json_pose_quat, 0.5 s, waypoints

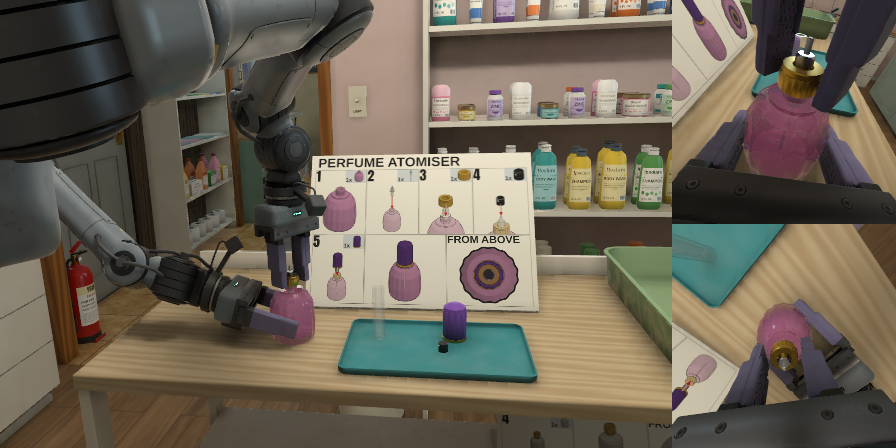R 508 89 107, 0 0 -100, -100 1 0, 37. L 510 86 35, 57 -76 -31, -80 -60 0, 75. Base. Camera -92 -607 420, 69 68 -24, 69 -72 -4
{"right": {"position": [0.508, 0.089, 0.107], "rotation": [0.000, -0.705, 0.709, -0.001], "gripper": 0.037}, "left": {"position": [0.510, 0.086, 0.035], "rotation": [0.262, 0.724, -0.362, 0.526], "gripper": 0.075}, "base": [0.000, 0.000, 0.000]}

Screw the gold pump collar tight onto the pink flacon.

{"right": {"rotation": [-0.001, -0.970, 0.244, -0.001]}, "left": {"gripper": 0.065}}
